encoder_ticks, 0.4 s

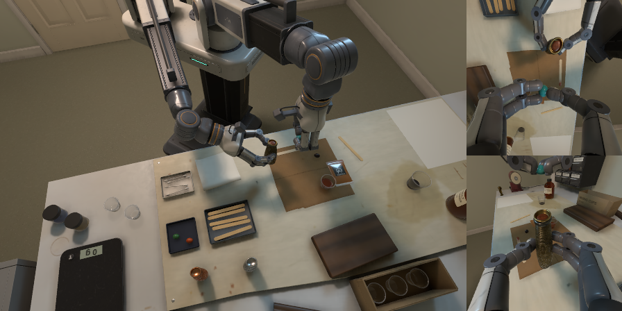R joints -50 83 227 71 -62 3, 379 535 114, -35 87 -34, 93 38 0, 20, tips 0 -19 144, 12 17 146, -12 19 146. L joints 55 108 133 0 -109 -16, 351 597 194, -2 -2 -100, -78 -63 3, 4, tips 0 11 129, 12 -10 131, -12 -10 130. Torso joints 613. Camera 733 647 728, -41 -28 -87, -52 85 -3
1481,2996,227,2859,1347,2078,20,0,-19,144,12,17,146,-12,19,146,2670,3272,133,2046,808,1870,4,0,11,129,12,-10,131,-12,-10,130,613

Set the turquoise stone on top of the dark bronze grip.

1454,2999,242,2856,1344,2083,5,0,2,135,12,-1,138,-12,-2,138,2664,3287,129,2041,795,1675,0,0,7,127,12,-6,128,-12,-7,129,613
